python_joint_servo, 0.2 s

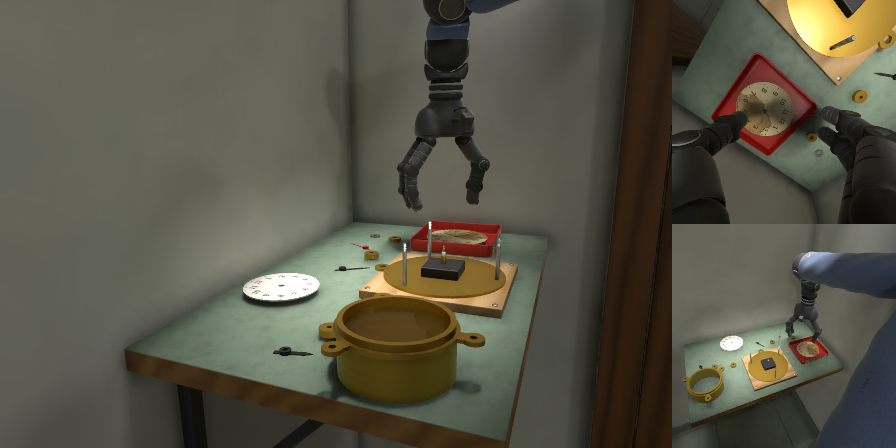R joints 126 19 -127 87 -68 34 70, 857 -118 102, 0 0 -100, 10 99 0, 96, tips 0 -60 177, 15 58 178, -15 59 179. Torso joints 450. Base. Camera 41 374 279, 92 -31 -23, -33 -94 -3
arm.servo_j([2.197, 0.339, -2.209, 1.525, -1.195, 0.598, 1.214])
arm.gripper.move(0.096)
arm.move_thumb(0.000, -0.060, 0.177)
arm.move_index(0.015, 0.058, 0.178)
arm.move_middle(-0.015, 0.059, 0.179)
torso.move(0.450)
base.move(0.000, 0.000, 0.000)

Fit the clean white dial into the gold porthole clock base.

arm.servo_j([2.225, 0.271, -2.191, 1.538, -1.184, 0.635, 1.151])
arm.move_thumb(0.000, -0.060, 0.176)
base.move(0.000, 0.000, -0.001)
